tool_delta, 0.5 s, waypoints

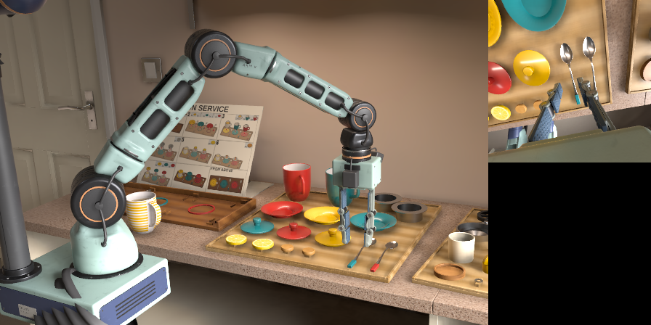R 225 553 1329, -1 100 0, 88 1 -47, 38. Base. Camera 1411, -2 27 96, 100 6 0

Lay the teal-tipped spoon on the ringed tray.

R490508515500500502481 B500500500
